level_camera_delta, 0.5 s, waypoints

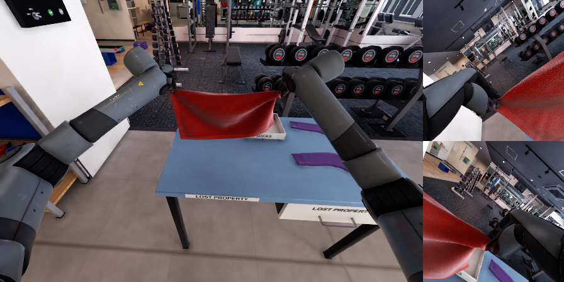R 285 287 637, 0 93 38, 0 -38 93, 0, tips 16 34 123, 24 50 125, 6 48 125, -13 48 120. L -163 288 666, 5 93 37, -10 37 -92, 0, tips 16 -37 124, 24 -51 125, 6 -51 125, -13 -47 121. Base. Camera 1403, 0 66 75, 100 0 0

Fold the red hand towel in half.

R499544464494504500501t505536483i498477488m500488494r500501500 L497543464494496501500t506463481i498524488m500511494r499500500
